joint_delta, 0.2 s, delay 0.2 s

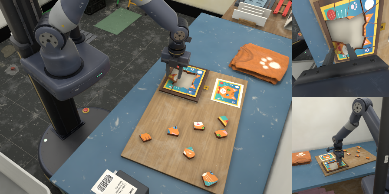R joints -40 47 87 0 46 -71, 416 302 63, 0 0 -100, 93 37 0, 41. Torso joints 536. Base. Camera 844 -360 798, -44 49 -75, 75 67 0

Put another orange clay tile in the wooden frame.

R460524469500507566497 B500500500
